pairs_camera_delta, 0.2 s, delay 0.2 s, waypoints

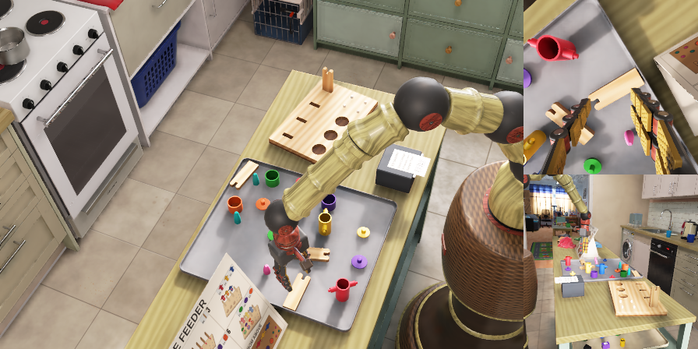R 92 268 1679, 16 61 78, -81 53 -25, 59. Base. Camera 1580, -7 -63 -77

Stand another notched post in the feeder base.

position x=+1 y=-2 z=+2 rotation rx=-5.2 ry=-10.0 rz=-10.7 | base forward=+0 left=+0 turn_left=+0.0
